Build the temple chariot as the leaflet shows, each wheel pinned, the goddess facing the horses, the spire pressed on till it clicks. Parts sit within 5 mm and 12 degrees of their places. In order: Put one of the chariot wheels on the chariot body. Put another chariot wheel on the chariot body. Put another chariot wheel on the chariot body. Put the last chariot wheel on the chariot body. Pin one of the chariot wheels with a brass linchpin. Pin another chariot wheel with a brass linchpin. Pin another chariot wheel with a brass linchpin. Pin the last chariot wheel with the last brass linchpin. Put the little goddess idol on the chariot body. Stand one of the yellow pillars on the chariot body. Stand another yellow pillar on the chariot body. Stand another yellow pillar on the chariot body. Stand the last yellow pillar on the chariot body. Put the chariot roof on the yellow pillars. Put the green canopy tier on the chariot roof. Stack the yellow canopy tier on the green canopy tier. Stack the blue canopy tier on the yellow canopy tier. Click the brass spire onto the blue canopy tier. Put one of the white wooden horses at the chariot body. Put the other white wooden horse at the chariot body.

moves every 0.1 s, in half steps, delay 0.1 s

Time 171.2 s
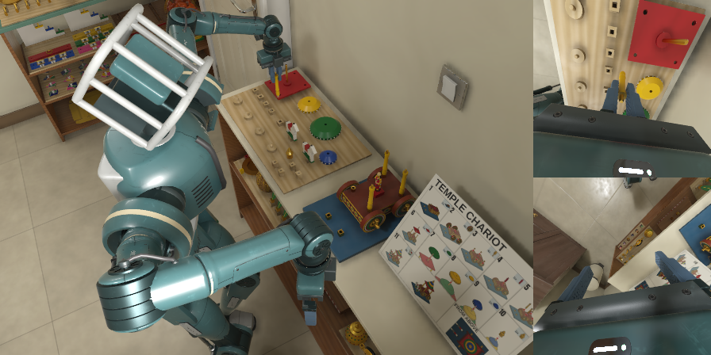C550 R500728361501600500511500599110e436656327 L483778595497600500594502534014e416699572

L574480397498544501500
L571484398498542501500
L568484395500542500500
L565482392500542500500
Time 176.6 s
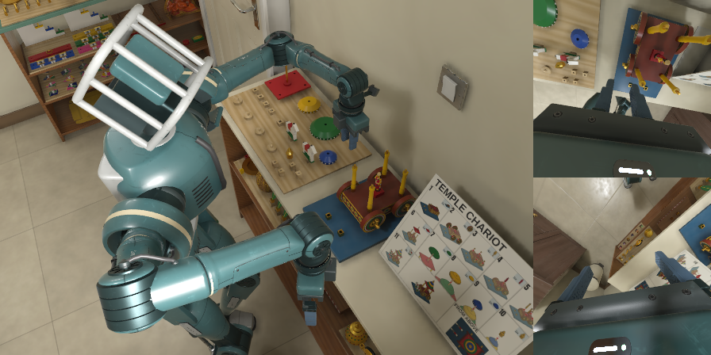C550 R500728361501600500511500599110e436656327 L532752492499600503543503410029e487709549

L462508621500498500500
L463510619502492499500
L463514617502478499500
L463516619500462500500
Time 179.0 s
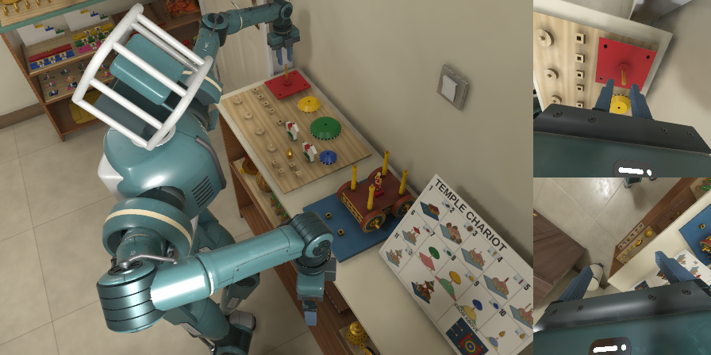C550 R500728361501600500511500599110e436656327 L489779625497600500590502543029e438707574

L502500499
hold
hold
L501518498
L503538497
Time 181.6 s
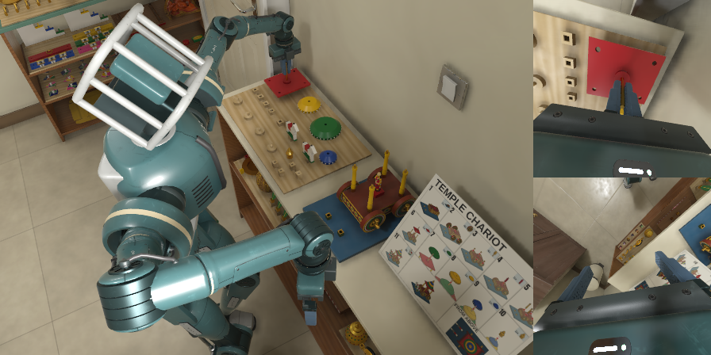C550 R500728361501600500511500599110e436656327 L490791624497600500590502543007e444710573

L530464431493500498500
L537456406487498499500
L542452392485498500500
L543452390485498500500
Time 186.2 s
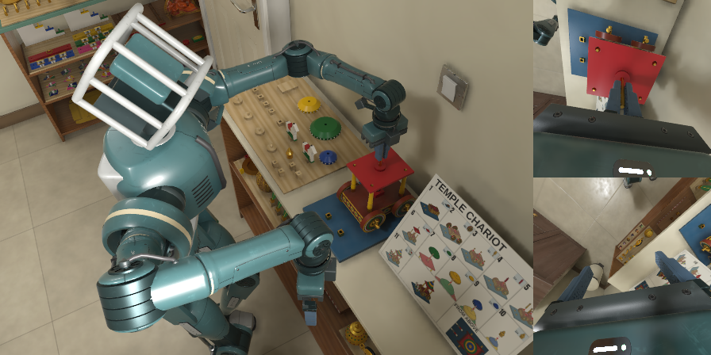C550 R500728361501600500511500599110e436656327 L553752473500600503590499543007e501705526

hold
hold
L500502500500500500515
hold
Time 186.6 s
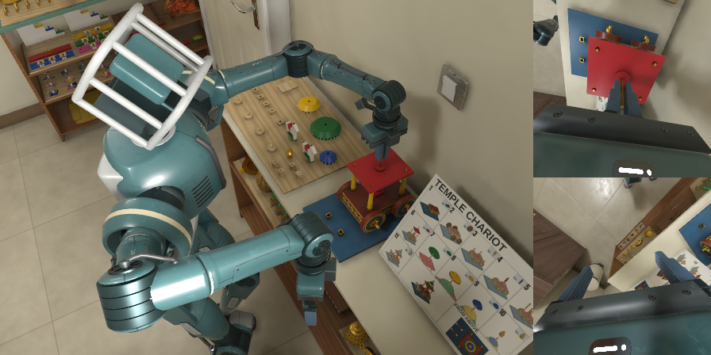C550 R500728361501600500511500599110e436656327 L553752473500600503590499543008e502705526

hold
hold
L500486500
L500466500
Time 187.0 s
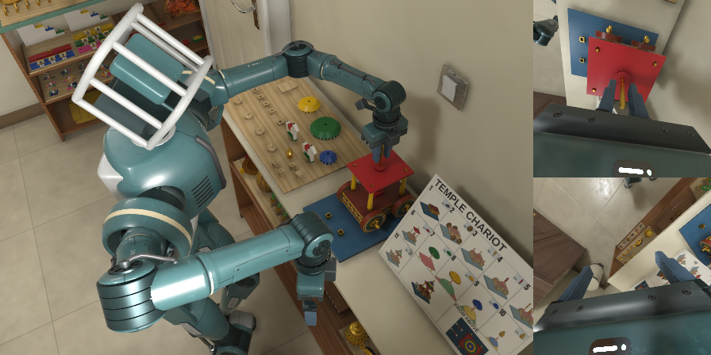C550 R500728361501600500511500599110e436656327 L553753473499600503590499543022e502705526

L499448498
L499440498
L498444501
L496462507e498476501
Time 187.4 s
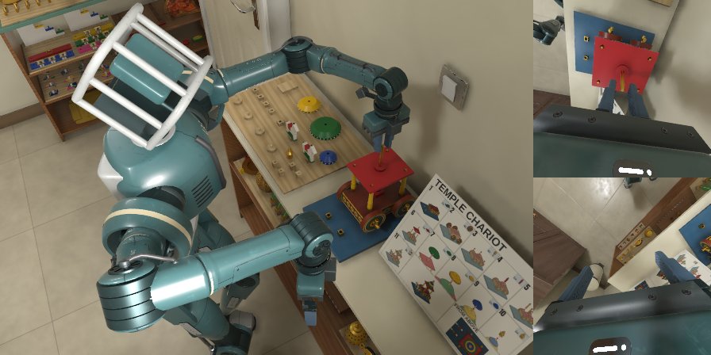C550 R500728361501600500511500599110e436656327 L553741473500600503590499543022e502701525

L490480524
L480496547
L472514568
L465538587
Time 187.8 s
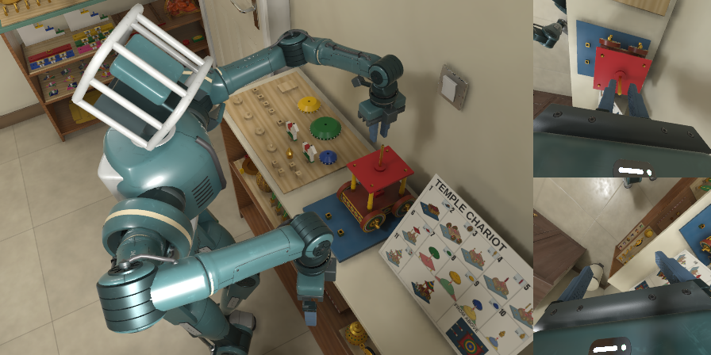C550 R500728361501600500511500599110e436656327 L550738480500600503590499543022e499698530

L463554594500498500540
L462562598500496500540
L463564594500486500540e438522572
L462566592500472500540e434518567
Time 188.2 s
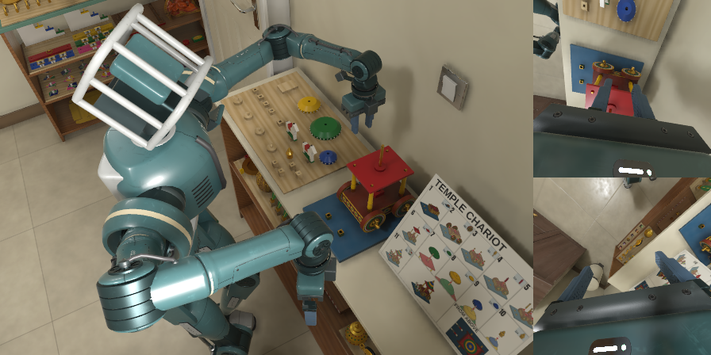C550 R500728361501600500511500599110e436656327 L542750501500600502589499546040e488704548

L462568592500460500540e432516559
L463570594501454502540e433518550
L465568589501454502540
L465570589500452500539
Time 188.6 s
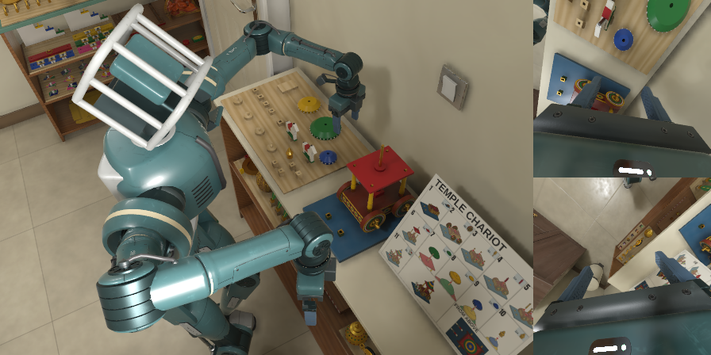C550 R500728361501600500511500599110e436656327 L533765521499600502571499570076e473708561

L463572590500452500500
L463574590500454500500
L465574589500454500500
L466574591500452500500
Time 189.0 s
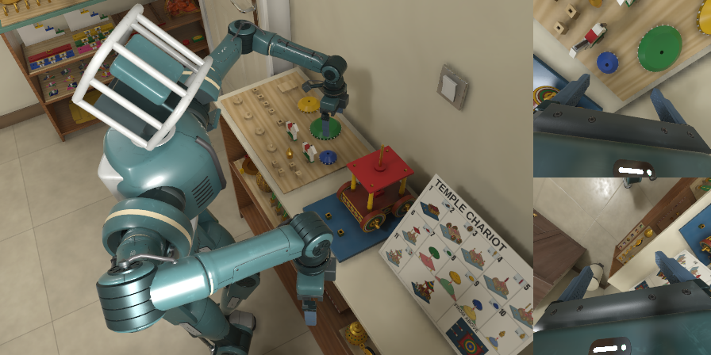C550 R500728361501600500511500599110e436656327 L525781540498600502542499591110e460711568

L467572587500456500500
L469566580500462500500
L473554566500472500500
L479542550500486500500
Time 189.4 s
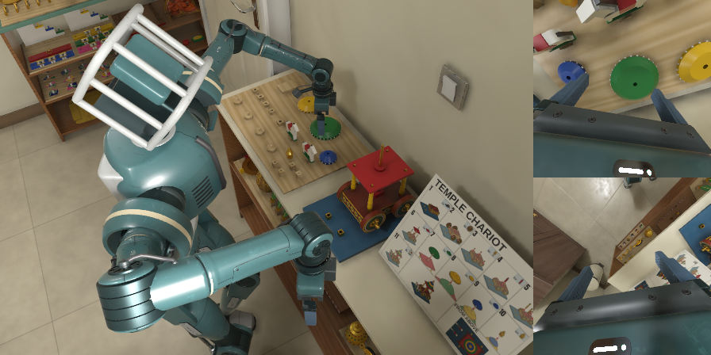C550 R500728361501600500511500599110e436656327 L518796558498600501512499599110e451711571

L487528533502494499500
L493516519
L496506509
hold
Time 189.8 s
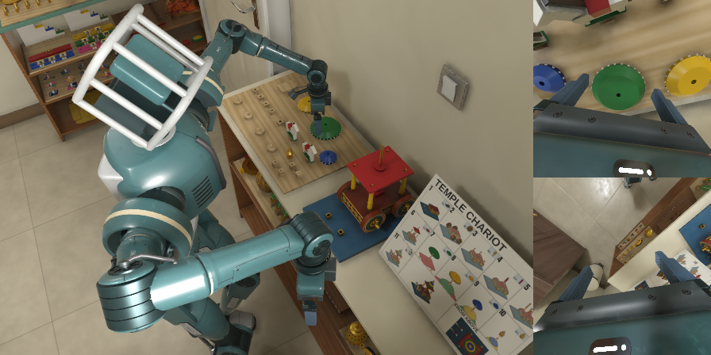C550 R500728361501600500511500599110e436656327 L515801564498600501508499600110e450712571

hold
L500500500
hold
L499510498
L499528496498500501500
L501538496
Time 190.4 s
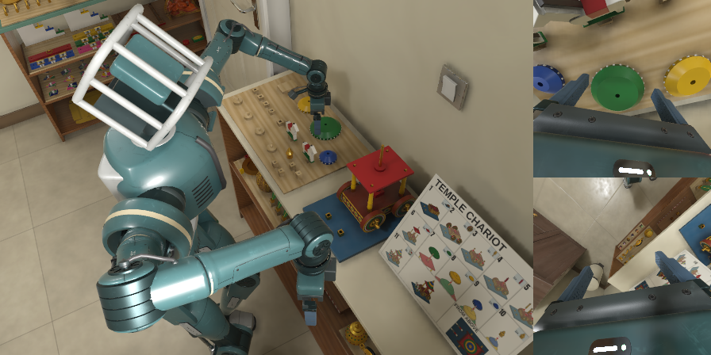C550 R500728361501600500511500599110e436656327 L515802565498600502508499600110e450712571

L501534498
L504522499
L512512499
L516504499
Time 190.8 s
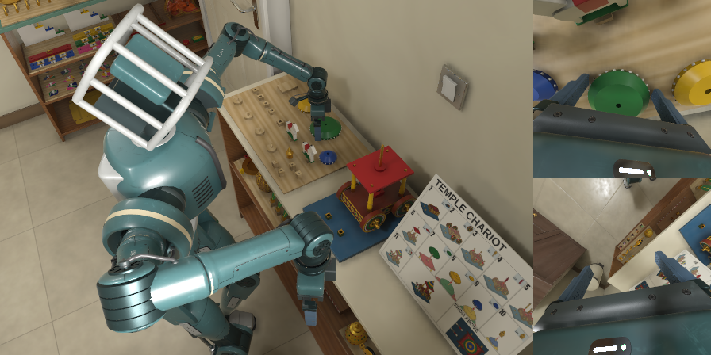C550 R500728361501600500511500599110e436656327 L515809564497600501508500600110e453714570

L516502499
L512500499
hold
hold
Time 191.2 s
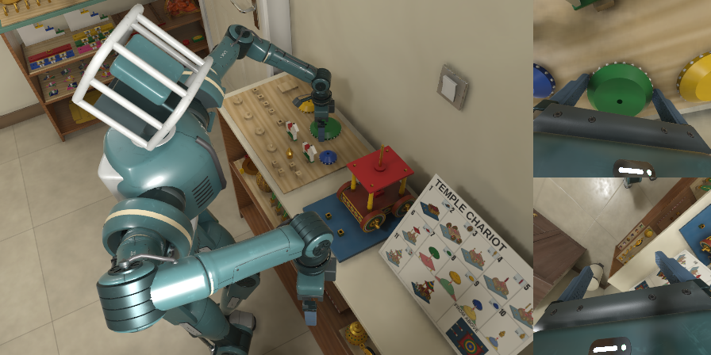C550 R500728361501600500511500599110e436656327 L518810564497600501508499600110e455716569

L502500499499500498490
hold
L500500500
hold
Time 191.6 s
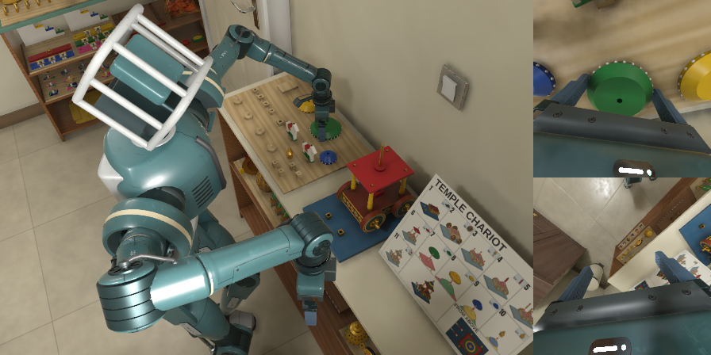C550 R500728361501600500511500599110e436656327 L519810564498600501508500600109e455716569

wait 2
L501480498500502500500
L502454493
L509426481500506500500
L512408463500512500500
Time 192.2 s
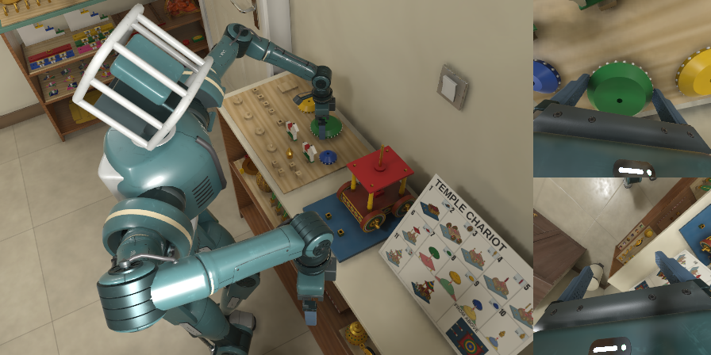C550 R500728361501600500511500599110e436656327 L519805563498600501509500600109e454714570

L517398445500518500500
L522398433500520500500
L526402426500522500500e525486493
L529406419500524500500e537488489
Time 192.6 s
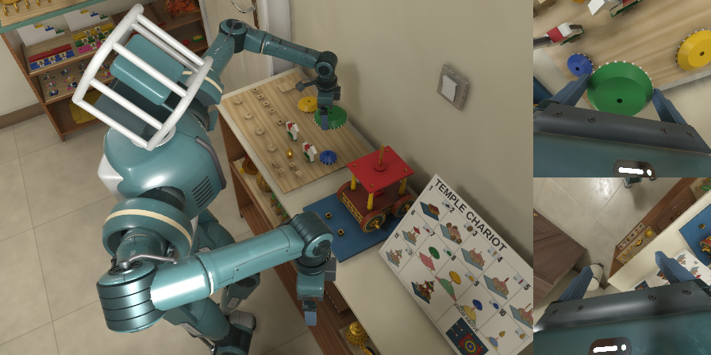C550 R500728361501600500511500599110e436656327 L523784552499600501520499598109e453711570

L528412415500522500500e546486485
L529416413500522500500
L532416410500522500500
L532420408500522500500
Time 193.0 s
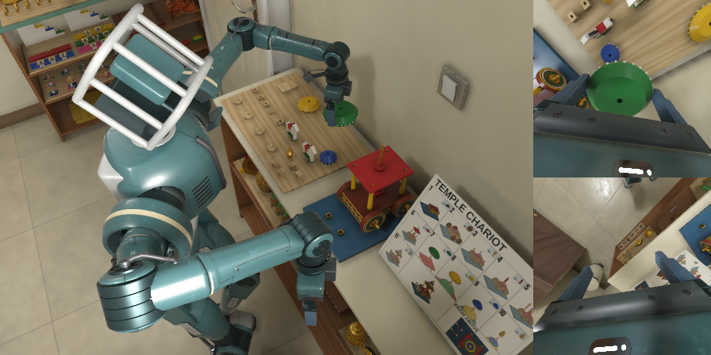C550 R500728361501600500511500599110e436656327 L529765535499600502537499593109e462708567

L532422408500522500500
L531426406500522500500
L534430401500518500500
L537432398500514500500
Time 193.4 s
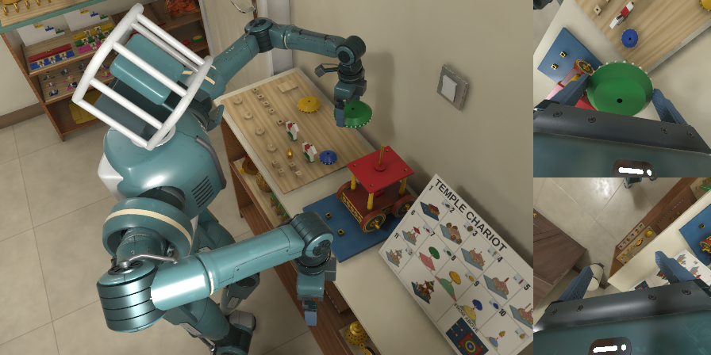C550 R500728361501600500511500599110e436656327 L537747514499600502552498586109e477704558

L537438396e566466427
L535446396498502501500e559464423
L533464405
L531484418
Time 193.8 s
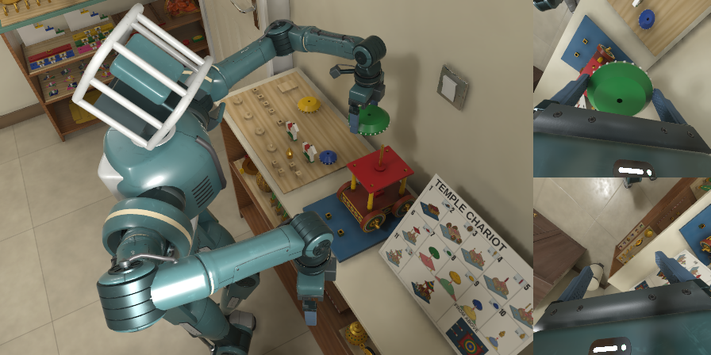C550 R500728361501600500511500599110e436656327 L545734492499600502557499582109e492698542

L523504435
L516518454
L511520472
L506514484
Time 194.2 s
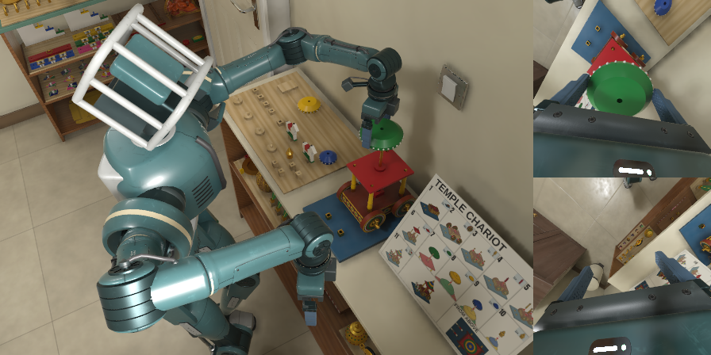C550 R500728361501600500511500599110e436656327 L550734477499600502557498582109e499697529

hold
hold
hold
L500502500
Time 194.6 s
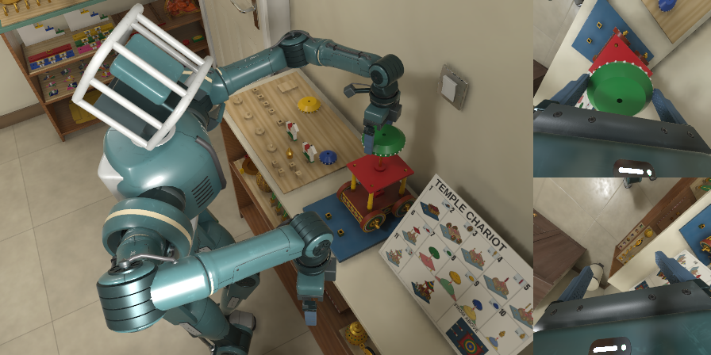C550 R500728361501600500511500599110e436656327 L551735475500600502557499582109e500697528

L500506500
L500508500
L501508502
L501508502
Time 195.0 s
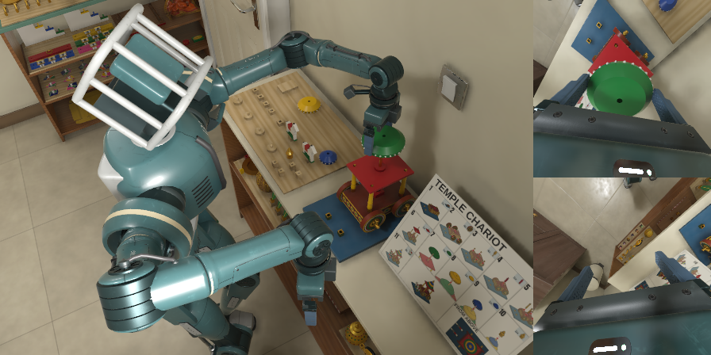C550 R500728361501600500511500599110e436656327 L551737475500600502557499582109e500698528

L500510500
L500510500
L500510500
L500510500
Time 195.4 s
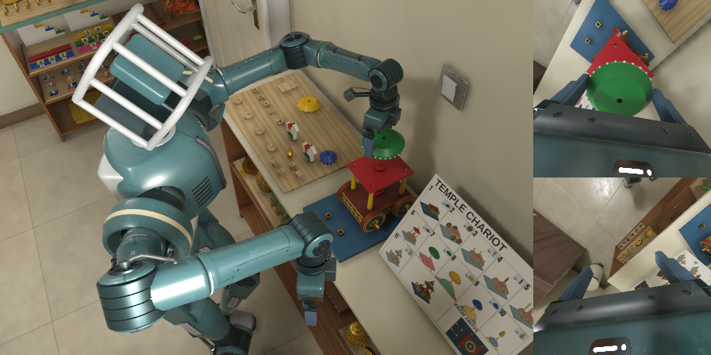C550 R500728361501600500511500599110e436656327 L551739475500600502557499582109e500699528

L500508500
L500508500
L500508500
L500506500
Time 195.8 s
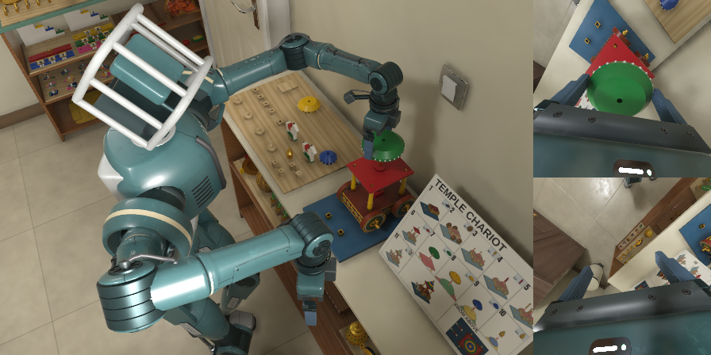C550 R500728361501600500511500599110e436656327 L551741475500600502557499582109e500700529

hold
hold
hold
L500520500
L501540502
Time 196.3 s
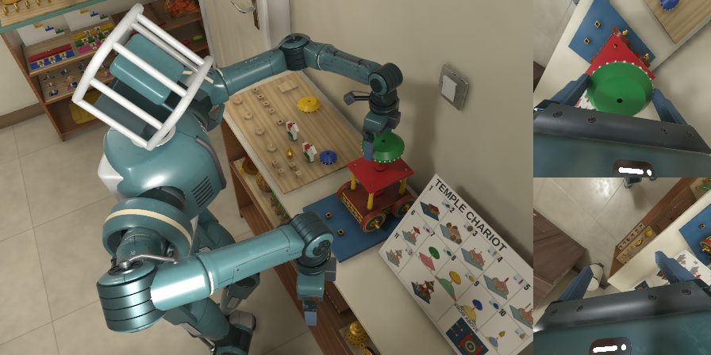C550 R500728361501600500511500599110e436656327 L551742475500600502557499582109e500701529

L501554502
L501554502e499518504
L498556501e499516504
L500546500
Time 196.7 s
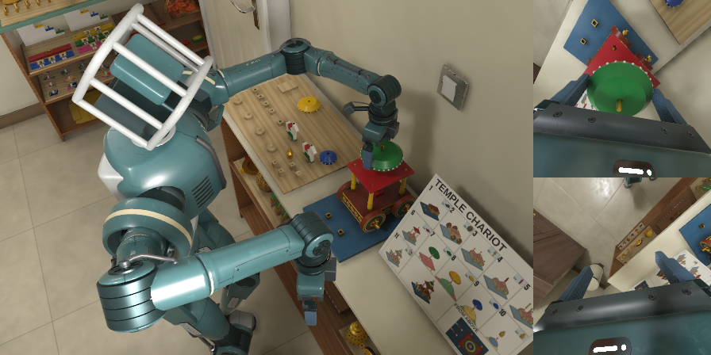C550 R500728361501600500511500599110e436656327 L551752476499600502557499582109e500705530

L500534500
L500520500
L500508500
hold
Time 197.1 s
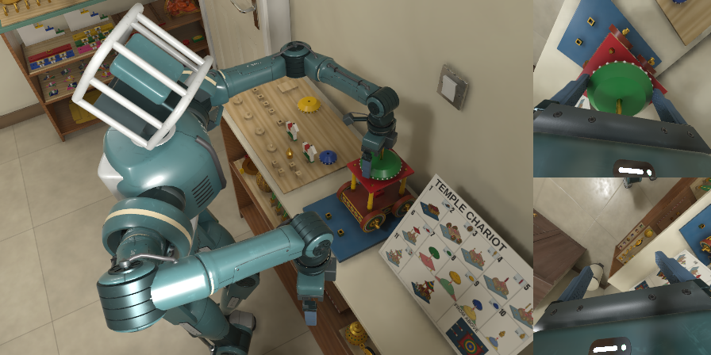C550 R500728361501600500511500599110e436656327 L551760476500600502557499582109e500708530

hold
hold
L500500500500500500510
hold
L493500504
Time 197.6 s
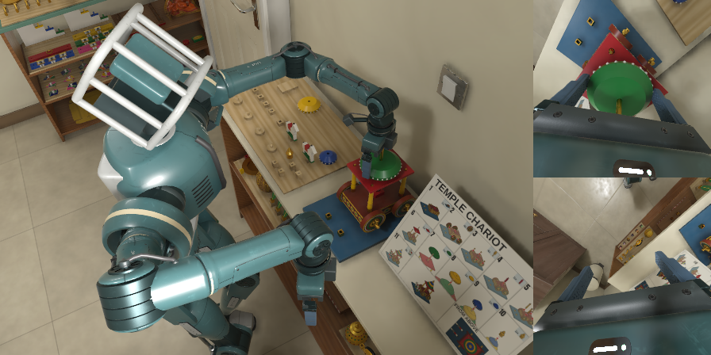C550 R500728361501600500511500599110e436656327 L551760476500600502557499582109e500708530

L484500511
L483492513
L490478509
L496466501
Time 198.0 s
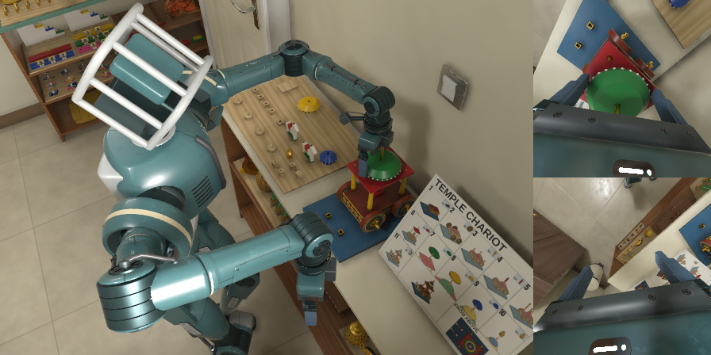C550 R500728361501600500511500599110e436656327 L548760478500600502557499582110e498708533

L498460501
L492462507
L480472518500498500500
L464488540500488500500
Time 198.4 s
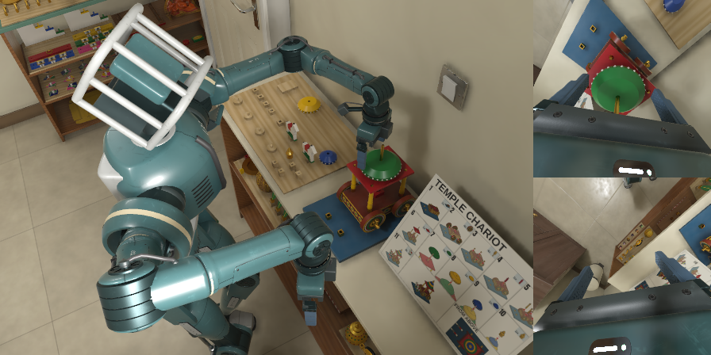C550 R500728361501600500511500599110e436656327 L547752478500600502557499582110e498705534

L445502564500476500500
L436516581501466502488
L434528590501462502500e426508584
L436536595500458500500e417506580
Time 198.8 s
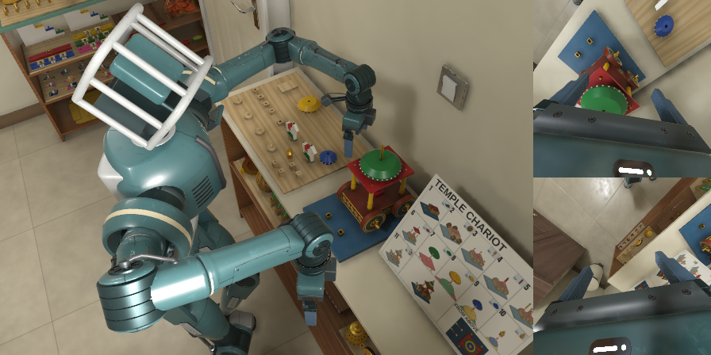C550 R500728361501600500511500599110e436656327 L536752491500600502543498590108e488706547

L440540596500458500500
L447542598501458502500
L452546601501456502500
L457548602501456502500
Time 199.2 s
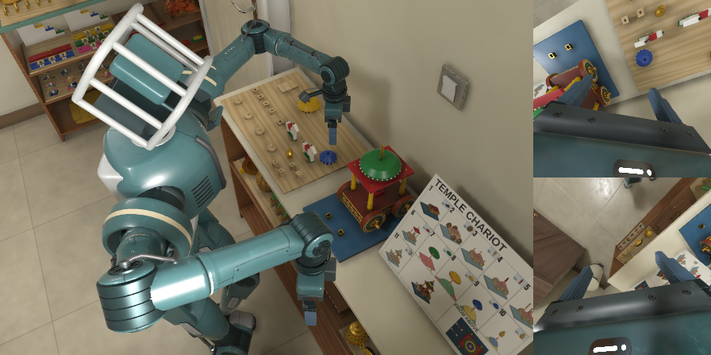C550 R500728361501600500511500599110e436656327 L523760512499600502513498599098e469708563

L461548603501458502500
L466548606500458500500
L472550606502458499500
L475552609502456499500
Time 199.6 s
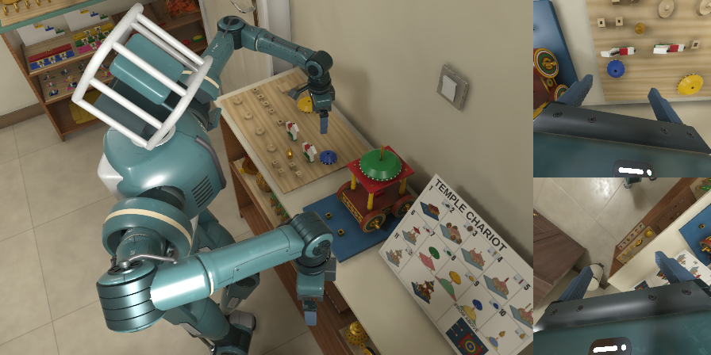C550 R500728361501600500511500599110e436656327 L514771534498600501480499598098e450708571

L480552606500458500500
L485552606500458500500
L487552608500458500500
L492552609500458500500
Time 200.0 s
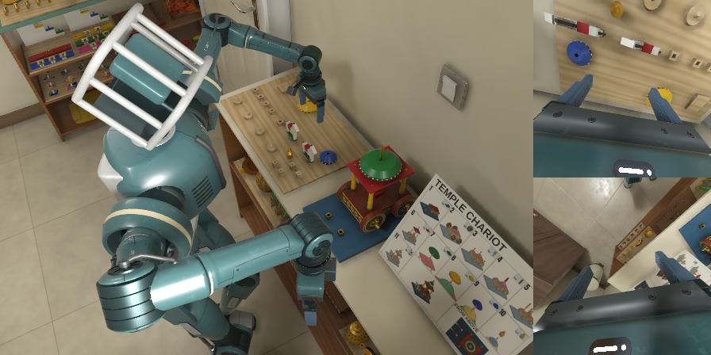C550 R500728361501600500511500599110e436656327 L509782557498600501450498586098e440707573

L498552607500458500500
L502550601502460499500
L505548598502464499500
L506540579502476499500
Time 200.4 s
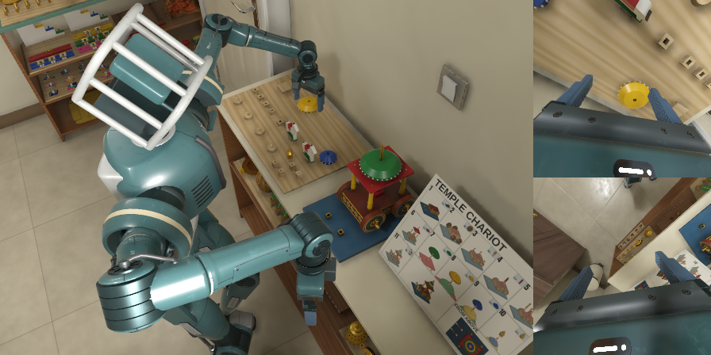C550 R500728361501600500511500599110e436656327 L508794581498600500425498566098e441708573

L505528559502488499500
L503518541
L503512524
L501506512
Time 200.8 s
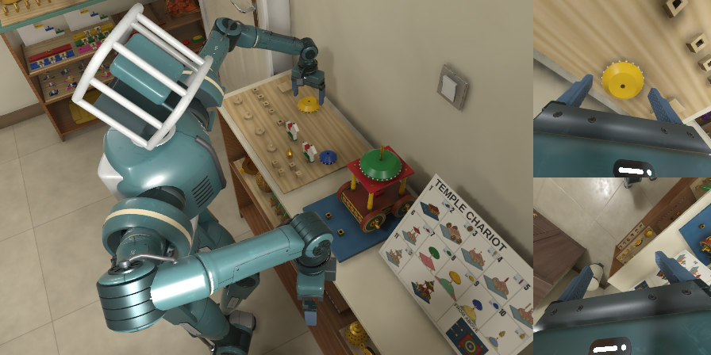C550 R500728361501600500511500599110e436656327 L509800595498600500418498557098e447711572

hold
L500500500
hold
hold
L499516498498500501500
